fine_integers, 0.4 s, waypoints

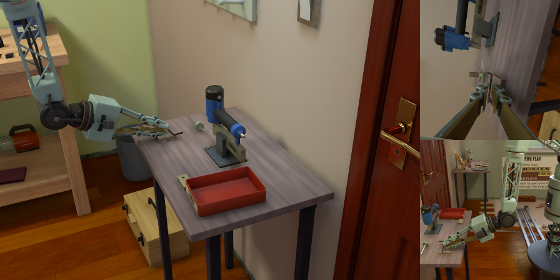R 844 537 33, 91 9 -41, -41 -4 -91, 11. Base. Camera 538 -681 672, 32 81 -48, 92 -38 -3
84379,53691,3312,-15740,14254,-9232,1054,0,0,0

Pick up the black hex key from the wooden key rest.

85751,53820,2693,-15785,14158,-9178,1054,0,2,0
